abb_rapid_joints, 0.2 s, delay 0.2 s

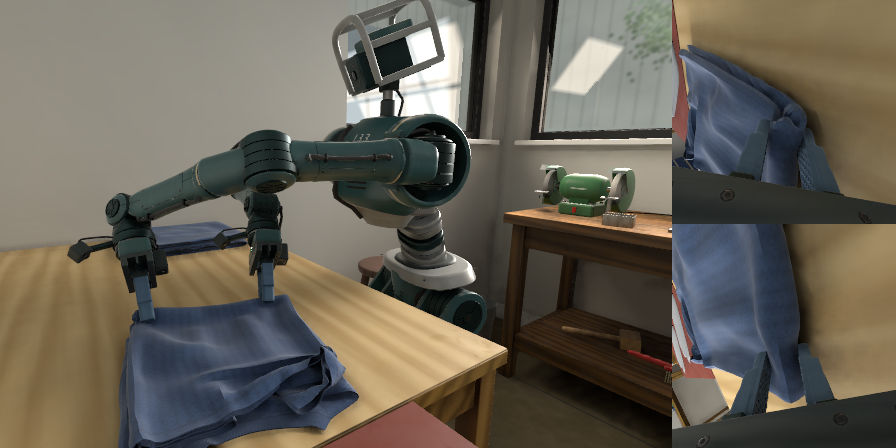R joints 78 5 -97 99 -114 43 99, 359 202 829, 7 67 -74, 6 -74 -66, 28. L joints 92 8 -118 51 -94 105 -132, 555 229 830, -18 65 -74, 7 -74 -67, 28. Torso joints 307. Base. Camera 455 883 1101, -31 -93 -19, -95 32 1
T_ROB_R: MoveAbsJ [78.4,4.8,-96.7,98.9,-113.8,43.3,98.6], vmax, fine, tool0;
T_ROB_R: g_MoveTo 28.0;
T_ROB_L: MoveAbsJ [91.7,8.3,-118.4,51.2,-94.2,104.8,-132.1], vmax, fine, tool0;
T_ROB_L: g_MoveTo 28.3;
Set_torso [306.8];
Set_base [0.0,0.0,0.0];

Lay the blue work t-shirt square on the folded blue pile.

T_ROB_R: MoveAbsJ [78.2,5.2,-96.8,99.1,-114.0,43.2,98.5], vmax, fine, tool0;
T_ROB_R: g_MoveTo 19.0;
T_ROB_L: MoveAbsJ [91.5,8.0,-118.4,50.9,-94.2,104.8,-131.9], vmax, fine, tool0;
T_ROB_L: g_MoveTo 18.4;
